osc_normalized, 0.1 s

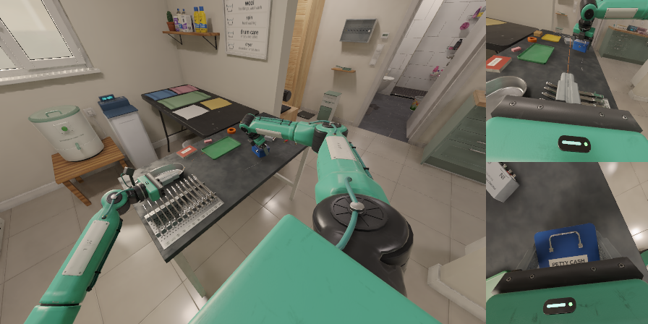R 584 -691 63, -12 -45 -88, -96 28 -1, 90. L 650 -203 138, 6 -99 -14, -100 -6 0, 0. Camera 116 -64 614, 54 -54 -65, -71 -71 0

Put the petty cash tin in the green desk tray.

[0.037, 0.065, 0.074, 0.003, -0.003, 0.095, -0.37, 0.000, 0.000, 0.000, 0.000, 0.000, 0.000, 1.00]
